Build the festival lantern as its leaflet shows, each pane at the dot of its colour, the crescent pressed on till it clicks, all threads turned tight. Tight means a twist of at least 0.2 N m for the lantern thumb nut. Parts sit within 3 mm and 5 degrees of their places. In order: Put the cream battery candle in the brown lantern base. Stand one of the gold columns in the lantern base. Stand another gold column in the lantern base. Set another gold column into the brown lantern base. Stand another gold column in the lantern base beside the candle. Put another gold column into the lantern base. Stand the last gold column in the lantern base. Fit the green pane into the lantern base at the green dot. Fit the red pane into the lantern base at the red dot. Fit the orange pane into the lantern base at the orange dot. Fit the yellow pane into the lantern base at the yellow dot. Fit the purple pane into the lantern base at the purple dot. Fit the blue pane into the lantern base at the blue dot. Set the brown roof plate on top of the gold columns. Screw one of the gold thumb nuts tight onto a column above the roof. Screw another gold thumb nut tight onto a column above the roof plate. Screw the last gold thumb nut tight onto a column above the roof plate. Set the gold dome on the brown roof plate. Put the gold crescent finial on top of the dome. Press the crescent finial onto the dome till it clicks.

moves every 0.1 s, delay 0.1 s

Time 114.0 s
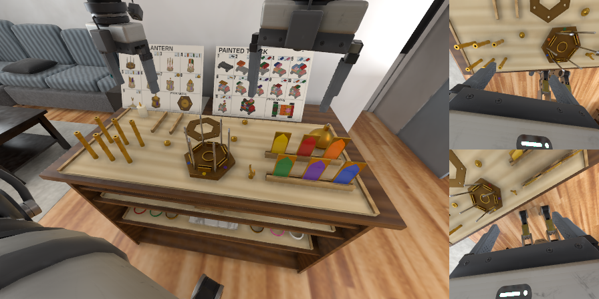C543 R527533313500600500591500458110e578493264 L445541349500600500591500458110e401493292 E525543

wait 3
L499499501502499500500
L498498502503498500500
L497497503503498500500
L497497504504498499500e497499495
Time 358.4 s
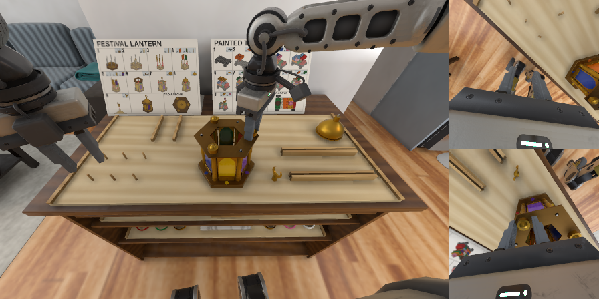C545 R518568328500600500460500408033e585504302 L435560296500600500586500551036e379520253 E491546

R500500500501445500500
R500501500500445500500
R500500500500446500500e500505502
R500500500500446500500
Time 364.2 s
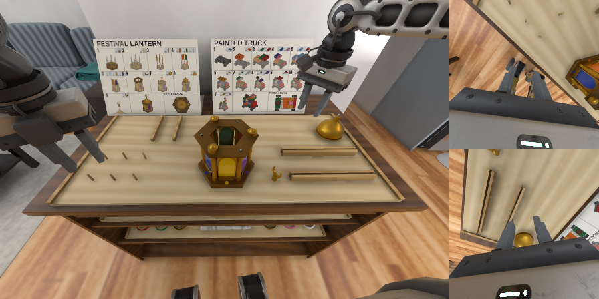C545 R564565351500600500436500577039e603504290 L435560296500600500586500551036e379520253 E491546

R547508523
R547508524
R547508523
R546509523500499499500
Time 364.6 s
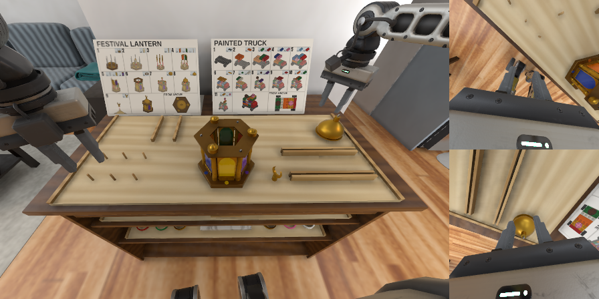C545 R585569361500600500435500576039e604509291 L435560296500600500586500551036e379520253 E491546

R542511521
R528515514501499500500
R513517508
R504511504
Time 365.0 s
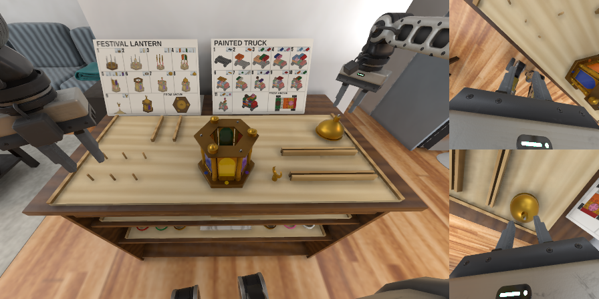C545 R601574368500600500434500576039e600515296 L435560296500600500586500551036e379520253 E491546

R500504502
hold
hold
R500509500
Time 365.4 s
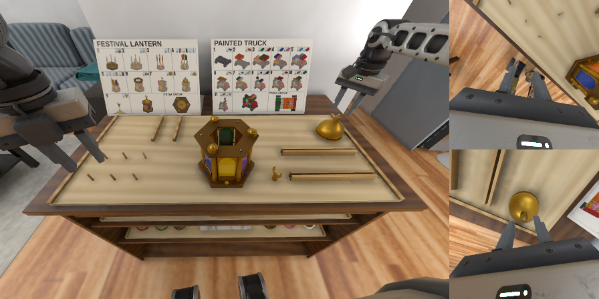C545 R601576369500600500434500575039e600516297 L435560296500600500586500551036e379520253 E491546

R499519500
R499522500
R499519499
R499511500
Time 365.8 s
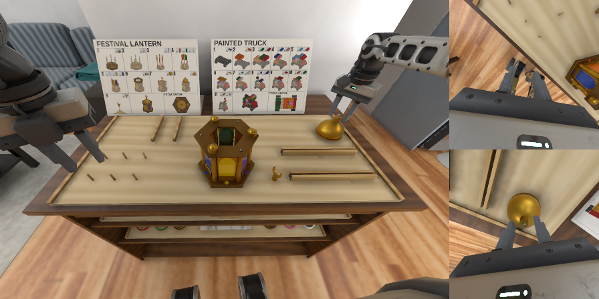C545 R601584369500600500434500575039e600519297 L435560296500600500586500551036e379520253 E491546

R500504500
hold
R500499500500500499472
hold
